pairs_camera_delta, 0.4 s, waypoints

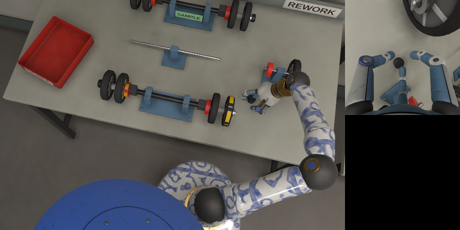R 311 -58 1316, -40 19 90, -26 -96 9, 40, tips 0 -28 146, 24 14 146, -24 14 146. Base. Camera 1293, 0 -30 -95

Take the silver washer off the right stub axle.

position x=-15 y=+23 z=-15 rotation rx=+5.3 ry=-24.0 rz=+7.7 grip=+1 thumb thumb_x=+0 thumb_y=+0 thumb_z=+0 index index_x=+0 index_y=+0 index_z=+0 middle middle_x=+1 middle_y=+0 middle_z=+0 | base forward=+0 left=+0 turn_left=+0.0
